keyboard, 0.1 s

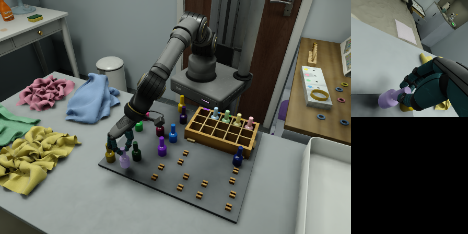R -151 550 512, 0 100 0, -91 0 -42, 8, tips 13 29 104, 20 48 106, 6 50 105. Base. Camera 1439, 1 64 77, 100 -1 0

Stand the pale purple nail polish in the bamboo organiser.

> d5 r14 w5 x8
